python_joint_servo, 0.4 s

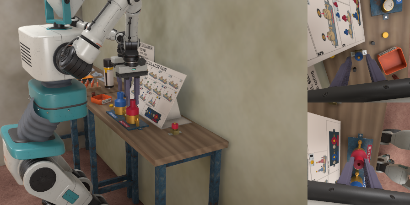R joints 142 4 -140 119 -43 40 161, 346 -66 102, 0 0 -100, -100 8 0, 28. L joints 101 50 -107 104 95 -81 142, 458 242 73, 0 0 -100, -100 2 0, 43. Torso joints 254. Base. Camera -354 -1477 629, 47 82 -32, 87 -50 0
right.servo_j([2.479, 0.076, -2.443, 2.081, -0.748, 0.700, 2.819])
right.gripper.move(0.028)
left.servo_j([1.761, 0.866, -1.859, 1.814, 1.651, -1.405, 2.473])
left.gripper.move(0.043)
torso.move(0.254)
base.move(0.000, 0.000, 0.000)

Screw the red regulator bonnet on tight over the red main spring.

right.servo_j([2.450, 0.103, -2.417, 2.073, -0.796, 0.738, 2.684])
right.gripper.move(0.043)
